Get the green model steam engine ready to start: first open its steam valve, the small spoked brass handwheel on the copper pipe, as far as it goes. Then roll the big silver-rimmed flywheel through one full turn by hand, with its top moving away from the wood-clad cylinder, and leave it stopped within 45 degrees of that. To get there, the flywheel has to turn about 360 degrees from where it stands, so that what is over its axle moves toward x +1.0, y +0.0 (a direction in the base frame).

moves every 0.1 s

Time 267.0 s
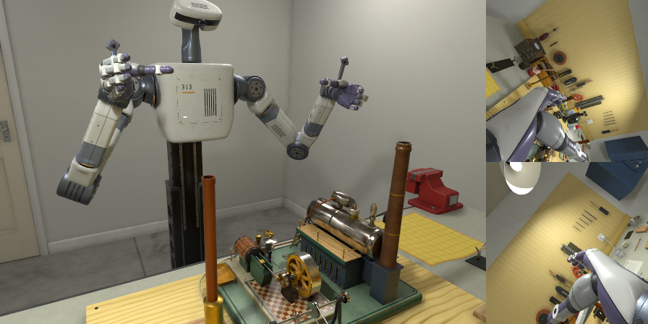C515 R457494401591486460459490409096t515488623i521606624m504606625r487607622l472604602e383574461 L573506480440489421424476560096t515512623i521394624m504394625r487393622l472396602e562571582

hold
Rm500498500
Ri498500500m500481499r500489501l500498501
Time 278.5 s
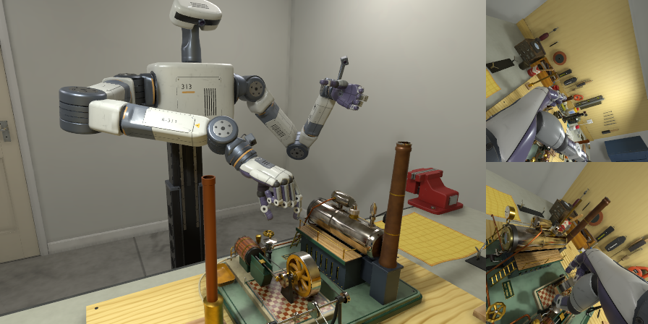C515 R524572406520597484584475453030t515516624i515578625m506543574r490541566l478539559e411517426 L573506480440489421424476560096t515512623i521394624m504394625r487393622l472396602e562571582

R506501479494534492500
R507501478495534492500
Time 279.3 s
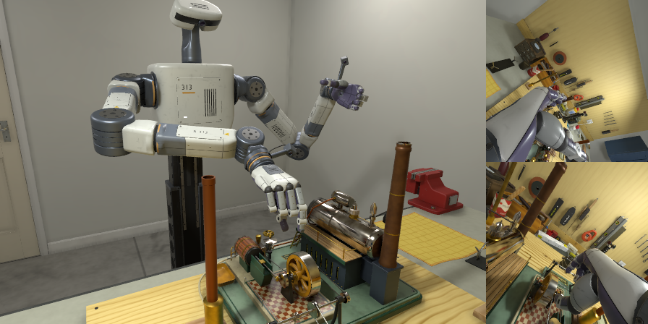C515 R527573394518591464538460417030t515516624i515578625m506543574r490541566l478539559e425530430 L573506480440489421424476560096t515512623i521394624m504394625r487393622l472396602e563571581

hold
hold
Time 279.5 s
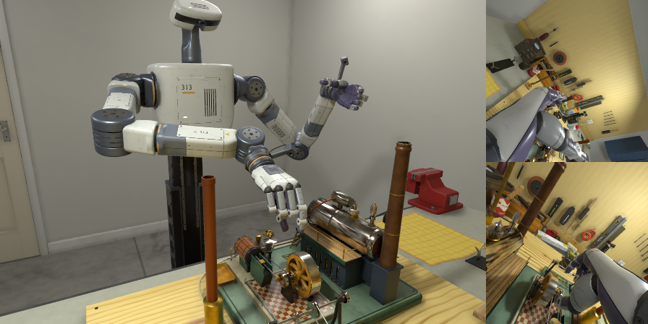C515 R527573394517591464538460417030t515516624i515578625m506543574r490541566l478539559e426530430 L573506480440489421424476560096t515512623i521394624m504394625r487393622l472396602e563571581

hold
Rt501501500i500501500
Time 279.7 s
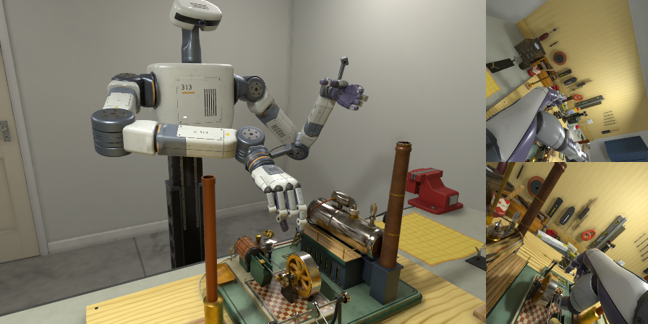C515 R527573394517592464538460417030t515516624i515578625m506543574r490541566l478539559e426530430 L573506480440489421424476560096t515512623i521394624m504394625r487393622l472396602e563571581

Rt520511500i501515499m500501510r500499503l501500501
Rt545532491i504538493m498517538r499502524l501498508
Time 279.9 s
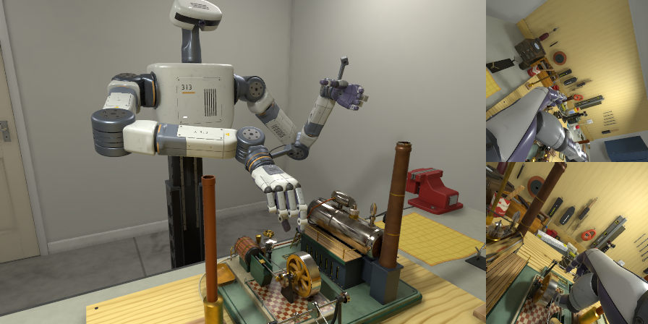C515 R527573394517592464538460417029t526520625i515586625m506543580r490540568l479539560e426530430 L573506480440489421424476560096t515512623i521394624m504394625r487393622l472396602e563571581

Rt552554474i507550483m497564550r495536551l495512534
Rt532567458i509548475m498598525r492588539l486549543
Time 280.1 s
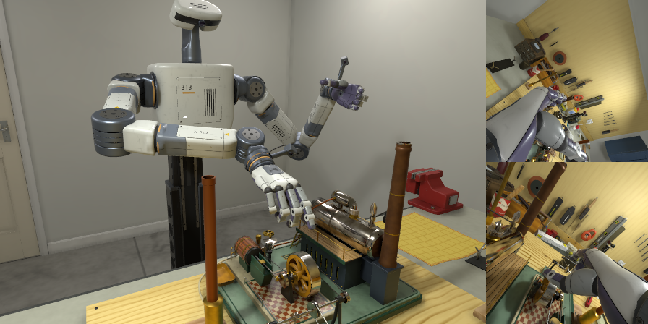C515 R527573394517592464538460417031t566553611i520621616m503577623r488554606l479541581e426530430 L573506480440489421424476560096t515512623i521394624m504394625r487393622l472396602e563571581

Rt497562456i508527482m500593490r494596511l480578522
Rt485540471i505512490r497568485l482571494
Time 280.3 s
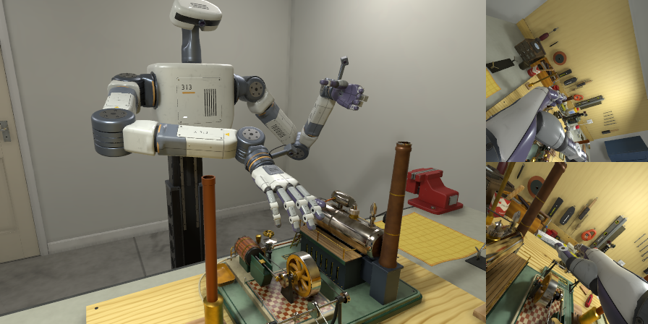C515 R527573394517592464538460417032t566594581i525639602m504643612r483627612l462598603e426530430 L573506480440489421424476560096t515512623i521394624m504394625r487393622l472396602e563571581

Rt490516488i502503496m501512491r500528482l492532488
Rt498498502i496488511m500488509r500507494l499508493
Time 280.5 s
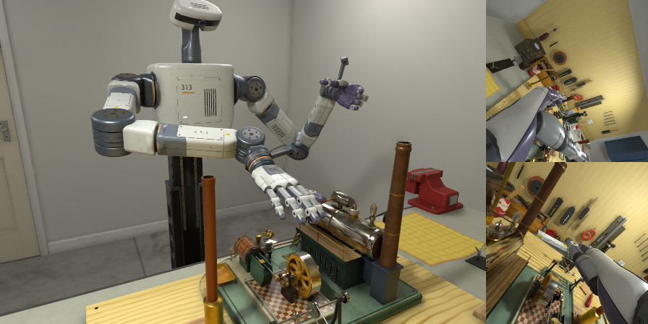C515 R527573394517592464538460417027t559602574i526640601m504649606r483641602l458616592e426530430 L573506480440489421424476560096t515512623i521394624m504394625r487393622l472396602e563571581

Rt497482512i491457525m499444521r501471516l502489507
Rt486468514i491424526m501407495r504420511l509454511
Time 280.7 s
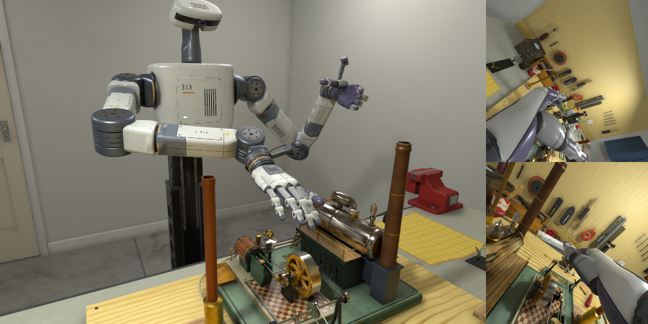C515 R527573394517592464538460417007t556593584i519615620m503615624r483626612l460610595e426530430 L573506480440489421424476560096t515512623i521394624m504394625r487393622l472396602e563571581

Rt473457506i496424513m502412463r507403473l517427488
Rt468458494i500451501m502449454r506431452l516437464
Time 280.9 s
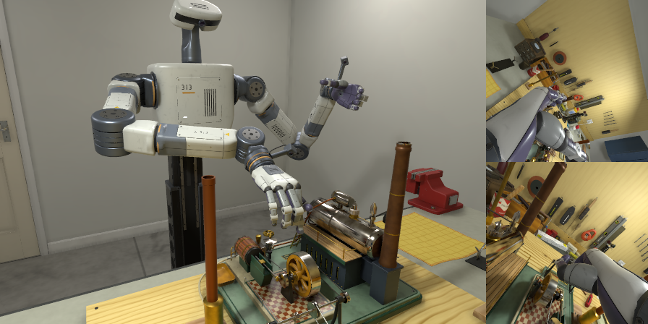C515 R527573394517592464538460417000t540567588i517562628m505549596r488549599l466553595e426530430 L573506480440489421424476560096t515512623i521394624m504394625r487393622l472396602e563571581

Rt478471493i500482497m501485471r503475455l514469460
Rt489486495i500497499r501497481l507495478
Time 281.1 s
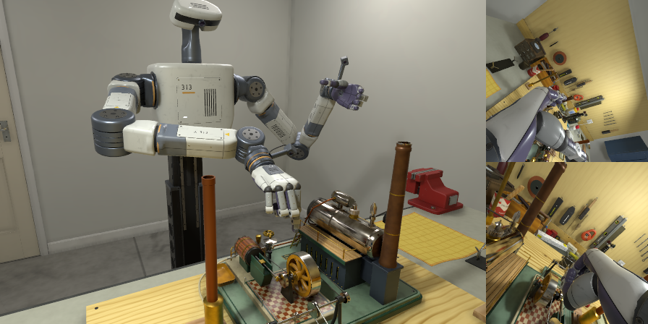C515 R527573394517592464538460417000t525548582i517553626m506544580r490540570l477539565e426530430 L573506480440489421424476560096t515512623i521394624m504394625r487393622l472396602e563571581

Rt495497498i500497499m500499494r500500493l501499492
R500504501t497497499i500496499m500500495l500500496
